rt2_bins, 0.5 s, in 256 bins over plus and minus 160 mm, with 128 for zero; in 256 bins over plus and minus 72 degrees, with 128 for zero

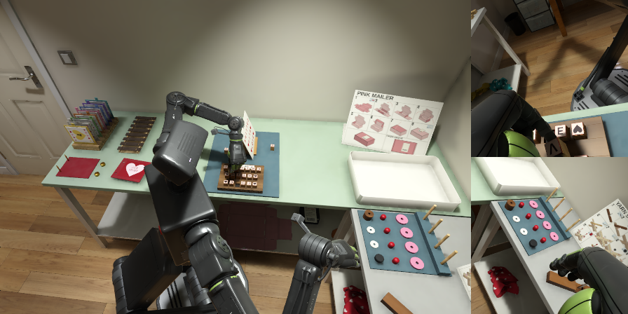R 359 -374 291, 0 0 -100, 100 0 0, 96, tips 15 -12 123, 21 106 124, 4 106 125, -13 107 122, -28 104 102. L 296 242 105, -18 10 -98, 16 98 8, 7, tips 15 -30 124, 16 -60 125, 7 -45 63, -10 -42 57, -22 -42 51. Base. Camera -21 -593 1107, 26 64 -72, 92 -40 -2

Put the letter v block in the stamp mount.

0 129 127 127 128 128 128 0 128 128 128 128 128 128 128 128 128 128 128 128 128 128 128 138 89 104 130 131 94 255 128 128 128 128 128 128 128 128 128 128 128 128 128 128 128 128 128 128
